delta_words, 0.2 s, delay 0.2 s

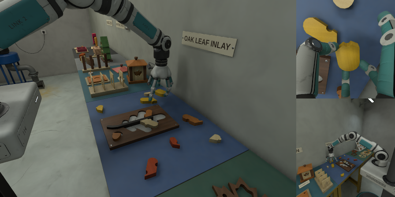R 65 376 765, 1 100 0, 96 -1 -27, 55, tips 0 -35 146, 91 -30 144, 21 29 146, -20 28 147, -96 -31 142. Base. Camera 439, 0 48 88, 100 1 0

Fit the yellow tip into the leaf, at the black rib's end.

R left 5 up 5 near 87 ccw 35 close 15t500509497i499501501m495494497r506493497l500500500 B500500500
